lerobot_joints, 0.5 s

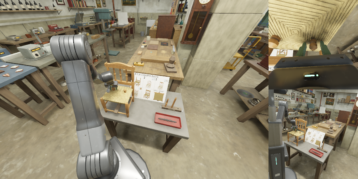R joints 30 41 92 -12 23 22, 521 -359 228, 31 -28 -91, 66 75 0, 49. Torso joints 407. Base. Head -43 42. Camera -107 -58 816, 54 -50 -67, -68 -73 0
{"j1.pos": 29.8, "j2.pos": 41.4, "j3.pos": 91.5, "j4.pos": -12.1, "j5.pos": 23.2, "j6.pos": 21.9, "grip.pos": 44, "t1.pos": 407.4, "forward.pos": 0.0, "left.pos": 0.0, "turn_left.pos": 0.0, "pan.pos": -42.8, "tilt.pos": 42.1}

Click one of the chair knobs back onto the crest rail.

{"j1.pos": 29.8, "j2.pos": 41.8, "j3.pos": 91.4, "j4.pos": -12.2, "j5.pos": 23.0, "j6.pos": 21.9, "grip.pos": 8, "t1.pos": 407.4, "forward.pos": 0.0, "left.pos": 0.0, "turn_left.pos": 0.0, "pan.pos": -42.7, "tilt.pos": 42.1}
